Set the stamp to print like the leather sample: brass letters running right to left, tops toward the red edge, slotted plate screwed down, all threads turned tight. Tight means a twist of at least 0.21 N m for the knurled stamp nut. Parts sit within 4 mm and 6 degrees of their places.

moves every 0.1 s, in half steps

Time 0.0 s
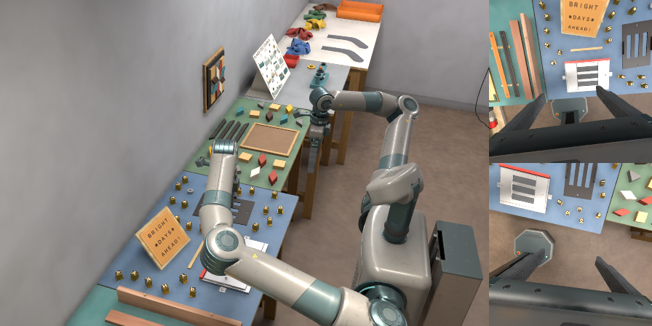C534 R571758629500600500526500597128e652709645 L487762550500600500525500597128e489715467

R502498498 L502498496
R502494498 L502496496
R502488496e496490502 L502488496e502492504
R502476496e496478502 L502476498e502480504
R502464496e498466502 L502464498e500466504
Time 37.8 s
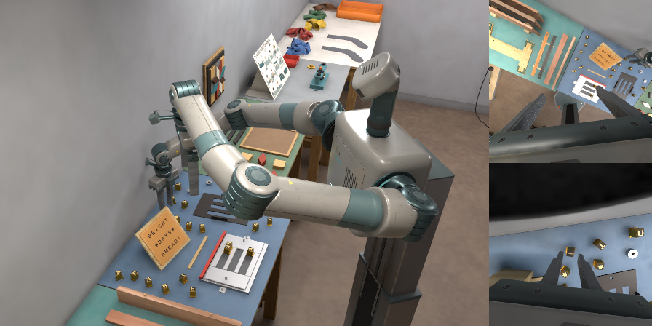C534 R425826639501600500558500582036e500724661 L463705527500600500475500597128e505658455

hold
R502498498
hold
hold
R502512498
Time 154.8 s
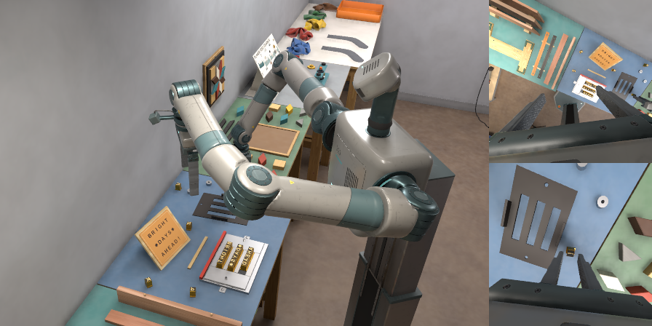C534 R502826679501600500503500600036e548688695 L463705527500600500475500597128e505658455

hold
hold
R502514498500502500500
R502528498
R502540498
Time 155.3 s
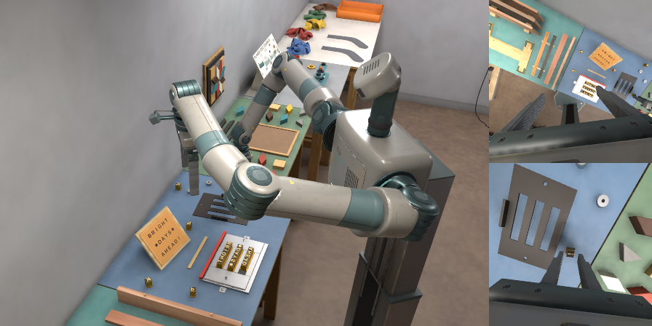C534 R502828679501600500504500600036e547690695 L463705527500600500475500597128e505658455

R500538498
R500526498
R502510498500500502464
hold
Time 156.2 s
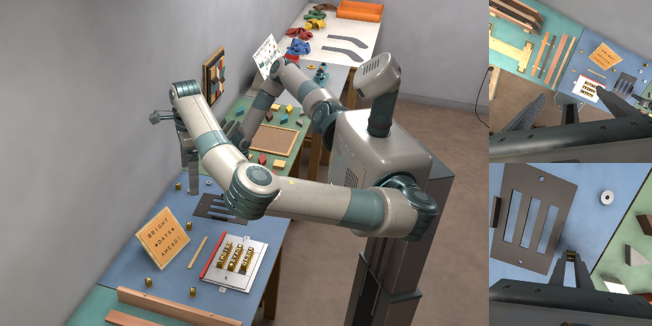C534 R502834679500600500504500600019e545694695 L463705527500600500475500597128e505658455

R502476498
R502456498
R502438494500502500500
R503432484500506500500
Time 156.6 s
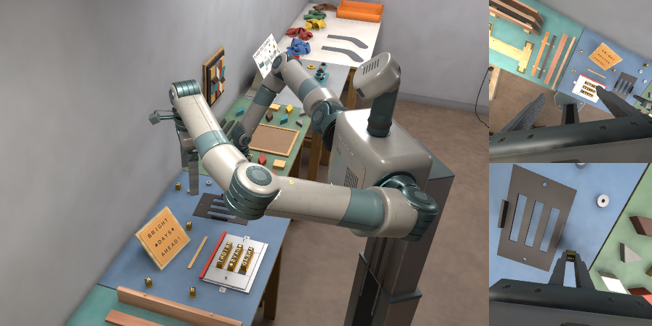C534 R502828679500600500504500600019e547690695 L463705527500600500475500597128e505658455

R503442458500516500500e518476505
R502456430500530500500
R501470394500544500500
R503480366500558498500
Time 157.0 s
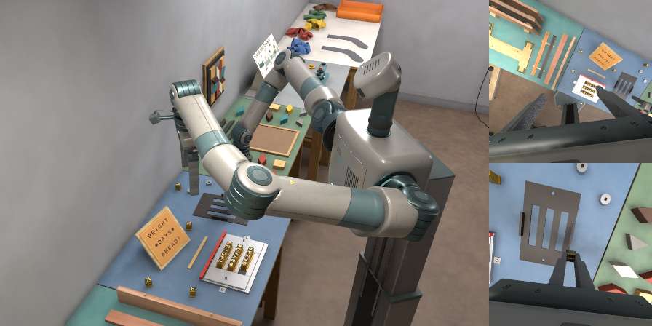C534 R502820666500600500523500597019e549686696 L463705527500600500475500597128e505658455

R502486344500566500500
R503490332500572500500
R503492326500574500500
R503494322498578500500
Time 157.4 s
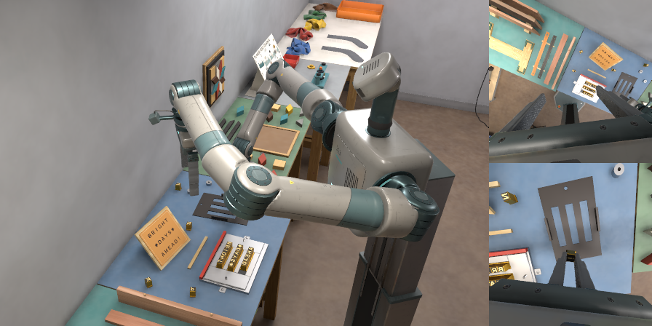C534 R503819638500600501560499580019e542697694 L463705527500600500475500597128e505658455

R504496320498578500500
R504498318500580500500
R502500318500580500500e407634422
R504502318500580500500e406638406
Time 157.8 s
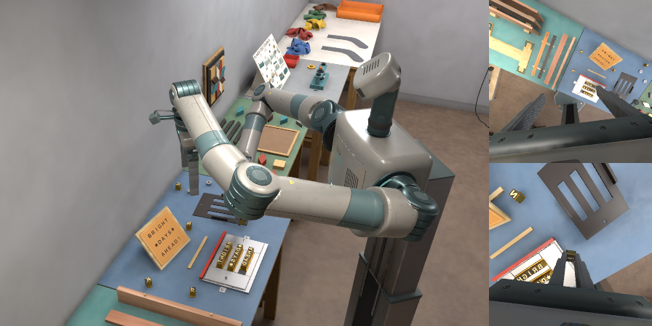C534 R503819607501600501590499544019e528718684 L463705527500600500475500597128e505658455

R502502318500578502500e409638388
R504504318500578502500e416638370
R503506322500576502500
R503506330498574500500
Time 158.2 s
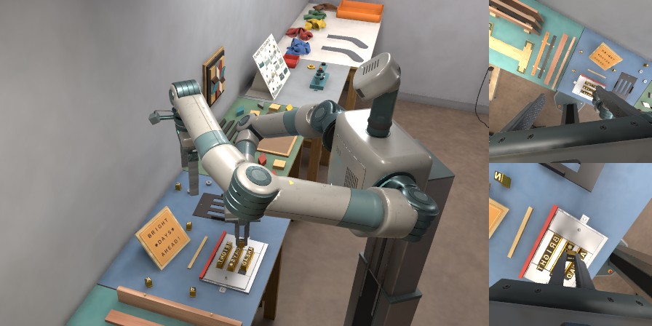C534 R503820577500600500600500500019e514741663 L463705527500600500475500597128e505658456

R503506352498564500500
R504504380498552500500
R505504418500536502500
R503502452500522502500
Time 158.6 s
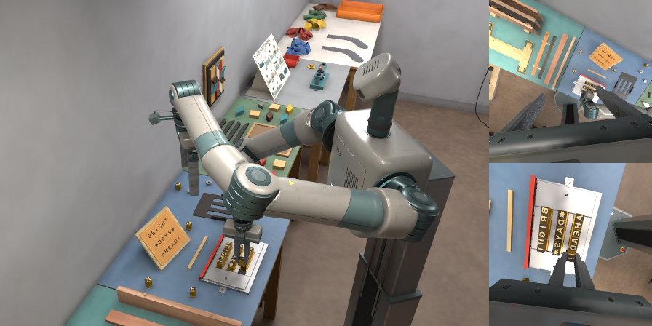C534 R504821557500600500596500471019e508757643 L463705527500600500475500597128e505658456

R503500478
hold
hold
hold
hold
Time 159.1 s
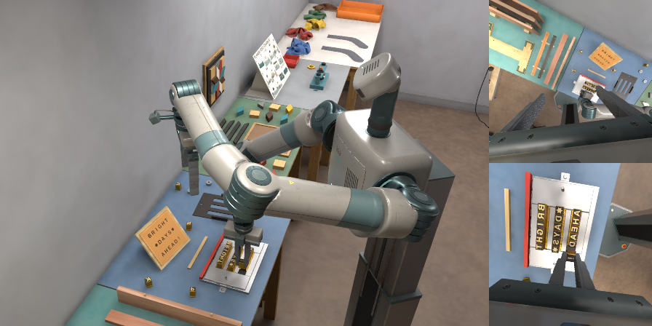C534 R504822556500600500595500468019e508758640 L463705527500600500475500597128e505658456

hold
R502508498
R504520500
R504534502
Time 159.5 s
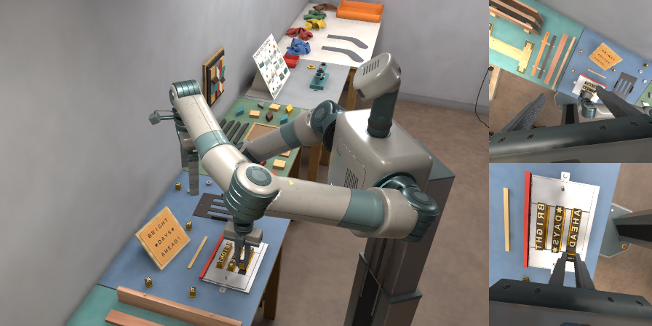C534 R504823556500600500595500468019e508759640 L463705527500600500475500597128e505658456

R504540502500502500500
R504536502
R504528502
R504518500
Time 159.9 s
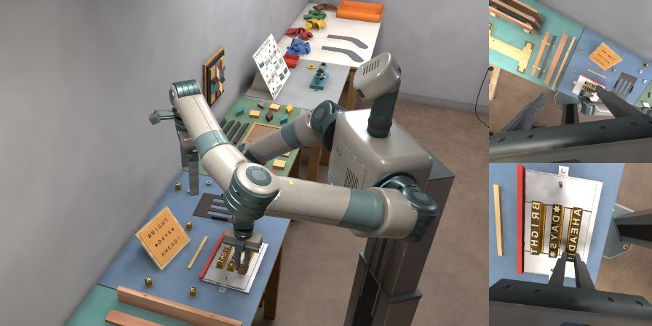C534 R504830556500600500595500467019e511761641 L463705527500600500475500597128e505658456

R502510500
hold
R502500498
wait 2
R502500498500500500513
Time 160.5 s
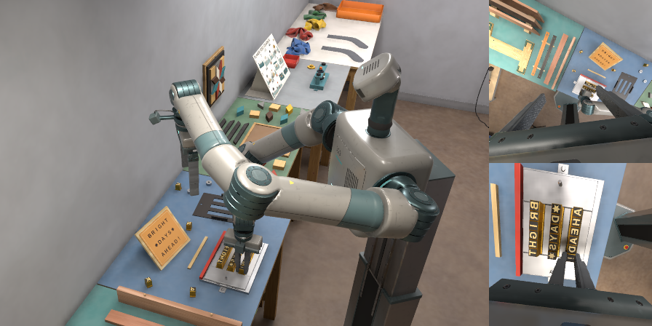C534 R504831556500600500594500467019e511761641 L463705527500600500475500597128e505658456

hold
hold
hold
R502488500
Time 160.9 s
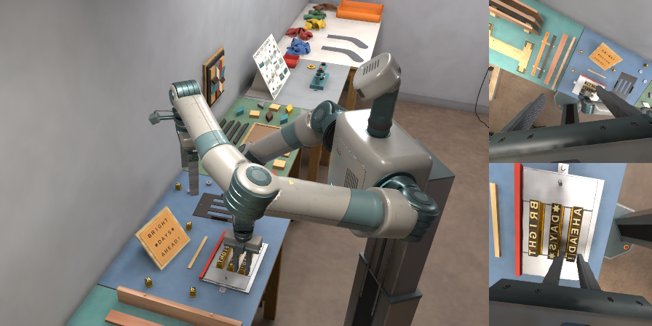C534 R504831556500600500594500467032e511761641 L463705527500600500475500597128e505658456

R502470500
R502456502
R502454504502502500500
R497462520502512500500
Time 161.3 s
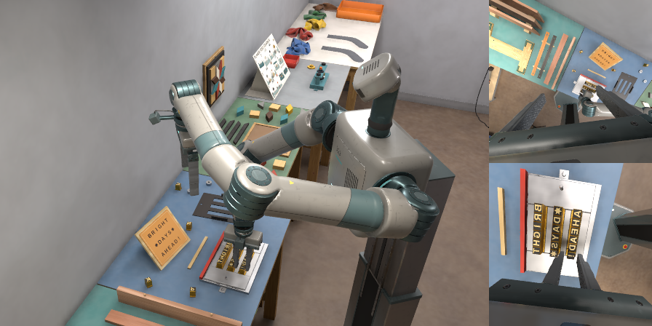C534 R504826557500600500594500467032e510759641 L463705527500600500475500597128e505658456

R491472542500524500500
R481482573500542500494
R473488605500558500500
R466492628500570500500
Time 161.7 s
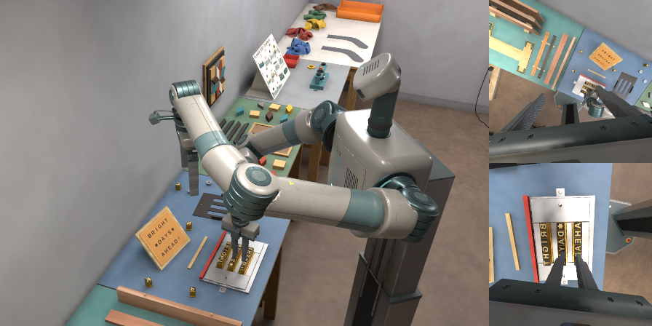C534 R501822567500600500585500448026e513755651 L463705527500600500475500597128e505658456

R461494642500578500500
R459498646502582500500
R458500648502582500500e556416598
R458504648502582500500e553412588
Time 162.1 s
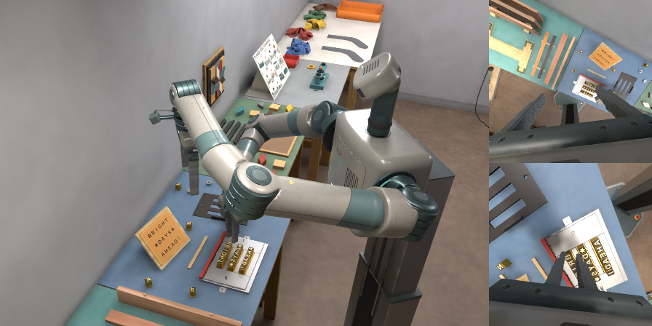C534 R494822589501600500557499418026e524742670 L463705527500600500475500597128e505658456

R458508650500582502500
R458512648500582502500
R461516644502580500500
R466514628502572500500
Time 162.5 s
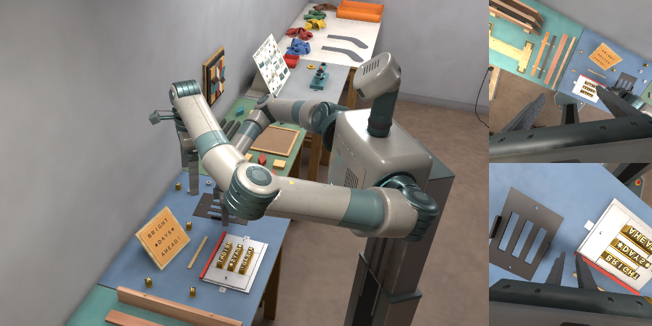C534 R486824617500600500506500400026e532727683 L463705527500600500475500597128e505658455

R471514604502558500500
R479510575500542502500
R489506545500526502500
R497502522
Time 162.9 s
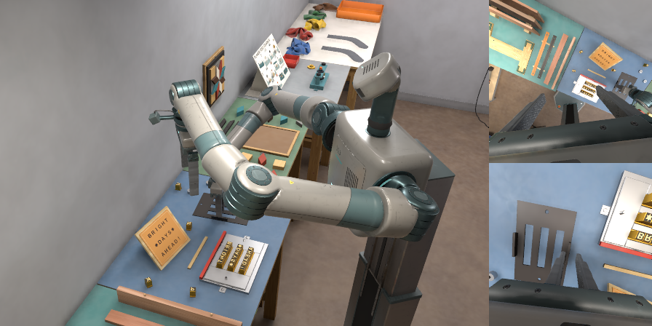C534 R481827632500600499477499403026e535721686 L463705527500600500475500597128e505658455

R499498508502504500500
hold
hold
hold
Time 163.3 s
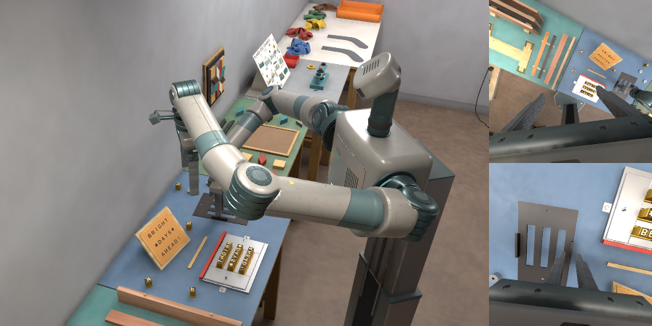C534 R481827634500600500475500403026e536721686 L463705527500600500475500597128e505658455

R504508498
R504520498
R504534498
R502538498
